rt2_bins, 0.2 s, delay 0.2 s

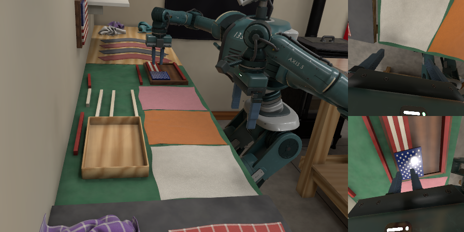R 353 -307 90, 0 0 -100, -100 -3 0, 24. L 219 420 172, 0 0 -100, 0 -100 0, 110. Base. Camera 560 1181 535, -18 -88 -43, -98 17 8

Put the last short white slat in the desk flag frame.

0 128 128 128 128 128 128 200 128 128 128 128 128 128 0 132 152 128
